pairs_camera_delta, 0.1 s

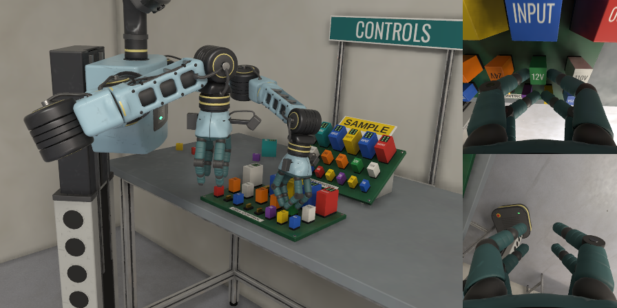R -37 41 979, -3 96 28, -16 28 -95, 36, tips 18 -26 131, 19 26 131, -19 26 131, -19 -26 131. L 152 130 1290, -16 97 21, 68 26 -68, 22, tips 19 17 130, 19 -21 131, -19 -7 127, -19 9 128. Base. Camera 541, 2 -96 -28

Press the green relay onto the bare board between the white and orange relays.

R: position x=-1 y=+0 z=+0 grip=-1 index index_x=+0 index_y=+0 index_z=+0 middle middle_x=+0 middle_y=+0 middle_z=+0 ring ring_x=+0 ring_y=+0 ring_z=+0 | L: position x=+0 y=-16 z=-4 rotation rx=+0.3 ry=+0.1 rz=-0.4 grip=+5 thumb thumb_x=+0 thumb_y=+3 thumb_z=+0 index index_x=+0 index_y=-1 index_z=+0 middle middle_x=+0 middle_y=-4 middle_z=+1 ring ring_x=+0 ring_y=+4 ring_z=+1 | base forward=+0 left=+0 turn_left=+0.0
